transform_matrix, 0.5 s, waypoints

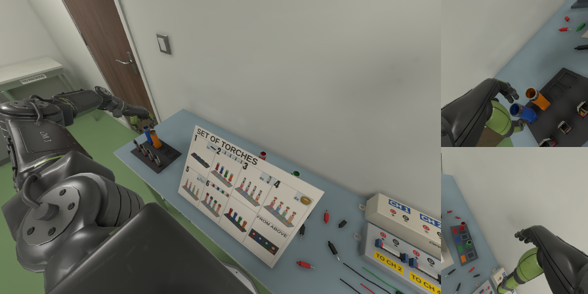R 488 -129 532, -1 -1 -100, 86 50 -1, 96, tips 15 -12 123, 21 106 124, 4 106 125, -13 107 122, -28 104 102. L 336 712 108, -1 0 -100, -98 20 1, 42, tips 15 -19 124, 24 -75 125, 6 -75 125, -10 -40 66, -21 -39 60. Base. Head 38 47. Camera 85 52 620, 54 42 -73, 62 -79 0
right matrix: -0.502 0.865 -0.006 0.488 0.865 0.502 -0.011 -0.129 -0.007 -0.010 -1.000 0.532; gripper: 0.096; thumb: 0.015 -0.012 0.123; index: 0.021 0.106 0.124; middle: 0.004 0.106 0.125; ring: -0.013 0.107 0.122; little: -0.028 0.104 0.102
left matrix: -0.197 -0.980 -0.009 0.336 -0.980 0.197 0.003 0.712 -0.002 0.009 -1.000 0.108; gripper: 0.042; thumb: 0.015 -0.019 0.124; index: 0.024 -0.075 0.125; middle: 0.006 -0.075 0.125; ring: -0.010 -0.040 0.066; little: -0.021 -0.039 0.060
base: 0.000 0.000 0.000
head: 0.662 0.819

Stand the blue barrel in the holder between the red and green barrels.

right matrix: -0.502 0.865 -0.006 0.488 0.865 0.502 -0.010 -0.130 -0.006 -0.010 -1.000 0.532
left matrix: -0.197 -0.980 -0.004 0.336 -0.980 0.197 0.004 0.712 -0.003 0.005 -1.000 0.094; middle: 0.006 -0.076 0.125
head: 0.659 0.819
